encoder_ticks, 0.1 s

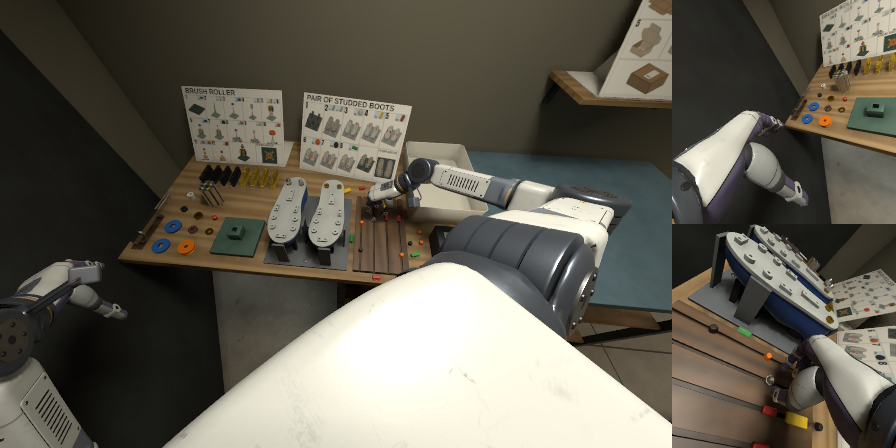R joints -32 67 12 98 97 -45 -51, 397 -470 55, 0 0 -100, 79 61 0, 14, tips 15 26 124, 15 68 125, 7 44 74, -10 40 66, -21 39 60. L joints 19 18 -10 135 12 -102 28, 497 197 253, 18 -9 -98, -98 -8 -18, 96, tips 15 12 123, 21 -106 124, 4 -106 125, -13 -107 122, -28 -104 102. Torso joints 819. Base. Head -40 54. Camera 106 -46 673, 45 -37 -81, -64 -77 0
1687,2815,2188,3158,3150,1540,1465,14,15,26,124,15,68,125,7,44,74,-10,40,66,-21,39,60,2259,2254,1934,3581,2186,890,2361,96,15,12,123,21,-106,124,4,-106,125,-13,-107,122,-28,-104,102,819,0,0,2048,1599,2666

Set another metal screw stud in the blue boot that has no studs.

1644,2814,2196,3194,3059,1615,1626,14,15,26,124,15,67,125,6,44,74,-10,41,66,-21,39,59,2259,2254,1933,3581,2185,889,2361,96,15,12,123,21,-106,124,4,-106,125,-13,-107,122,-28,-104,102,819,0,0,2048,1599,2666
